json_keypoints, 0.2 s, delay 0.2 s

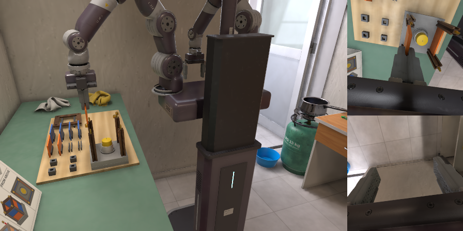R 343 -63 213, 0 0 -100, 0 100 0, 94. L 4 518 240, 5 0 -100, 0 -100 0, 4. Base. Camera -858 495 563, 86 -31 -41, -34 -94 1
{"right": {"points": [343.7, -62.3, 333.3, 343.5, -119.5, 213.4, 343.5, -5.5, 213.2]}, "left": {"points": [-1.5, 517.3, 359.5, 4.3, 506.0, 239.6, 4.3, 529.7, 239.7]}, "base": [0.0, 0.0, 0.000]}

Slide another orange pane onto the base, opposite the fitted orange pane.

{"right": {"points": [343.7, -61.6, 333.3, 343.6, -118.7, 213.4, 343.6, -4.7, 213.3]}, "left": {"points": [-8.7, 513.3, 352.2, -2.5, 503.1, 232.3, -2.5, 523.1, 232.3]}}
